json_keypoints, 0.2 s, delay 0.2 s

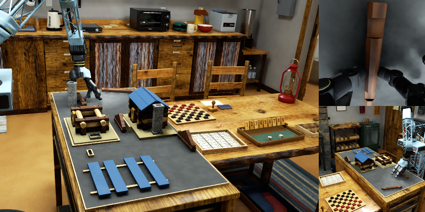R 516 330 903, 2 -18 -98, 100 4 1, 17, tips 0 -22 174, 30 97 175, 0 19 176, -30 98 175. Camera 226 -1469 1564, 37 86 -36, 93 -37 7
{"arm": {"points": [513.1, 351.2, 1021.4, 497.2, 329.0, 903.1, 534.1, 330.5, 903.6], "thumb": [0.0, -21.6, 174.4], "index": [30.3, 97.1, 175.1], "middle": [0.0, 18.6, 176.4], "ring": [-30.3, 97.7, 174.8]}}

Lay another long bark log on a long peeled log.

{"arm": {"points": [512.9, 350.9, 1085.3, 504.5, 329.1, 967.1, 526.5, 330.0, 967.4], "thumb": [0.0, 5.2, 162.0], "index": [30.3, 95.0, 175.6], "middle": [0.0, -20.8, 154.9], "ring": [-30.3, 94.5, 176.2]}}
